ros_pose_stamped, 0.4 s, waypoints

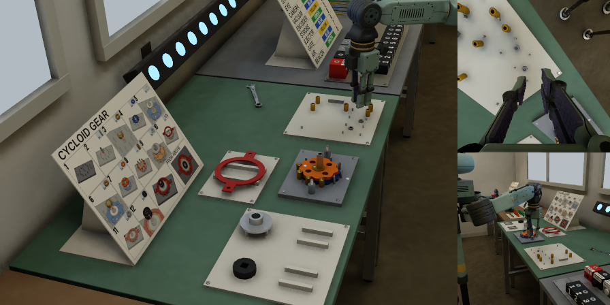R 496 -228 108, 0 0 -100, -56 83 0, 24. Base. Camera 679 1383 912, 10 -85 -52, -99 -8 -6
pose: {position: {x: 0.4957, y: -0.2281, z: 0.1078}, orientation: {x: -0.291, y: 0.957, z: 0.002, w: 0.002}}
gripper: {position: 0.0245}
base: {forward: 0.0000, left: 0.0000, turn_left: 0.000}

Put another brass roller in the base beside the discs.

pose: {position: {x: 0.4625, y: -0.3112, z: 0.0978}, orientation: {x: -0.294, y: 0.956, z: -0.003, w: -0.001}}
base: {forward: -0.0001, left: -0.0001, turn_left: 0.000}
